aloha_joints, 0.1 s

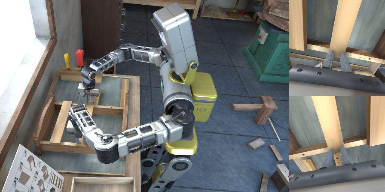R joints 66 40 -76 93 72 -88 -38, 462 -185 127, 1 0 -100, 100 -2 1, 22. L joints 83 25 -100 86 84 -76 -29, 467 91 127, 0 0 -100, -100 3 0, 22. Torso joints 468. Base. Camera 285 884 1166, -9 -74 -67, -99 2 11
[1.446, 0.435, -1.751, 1.509, 1.471, -1.335, -0.501, 0.20, 1.145, 0.700, -1.334, 1.631, 1.248, -1.541, -0.660, 0.20, 0.468, 0.000, 0.000, 0.000]

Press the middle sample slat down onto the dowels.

[1.422, 0.422, -1.765, 1.481, 1.462, -1.313, -0.511, 0.20, 1.124, 0.695, -1.348, 1.609, 1.234, -1.512, -0.669, 0.20, 0.465, 0.000, 0.000, 0.000]
